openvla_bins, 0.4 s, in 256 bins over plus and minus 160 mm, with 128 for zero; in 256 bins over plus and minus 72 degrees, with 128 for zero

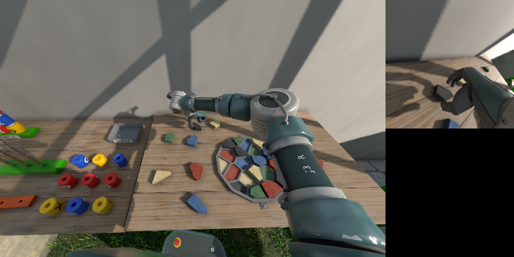R 19 -31 708, 1 67 74, 76 -48 43, 45, tips 15 17 124, 24 77 125, 6 77 125, -10 40 66, -21 39 59. Base. Camera 550, 0 -67 -74

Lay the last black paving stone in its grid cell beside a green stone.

128 131 132 128 128 128 116 128 129 128 128 127 128 128 127 128 128 128 128 128 128 128 128 128 128
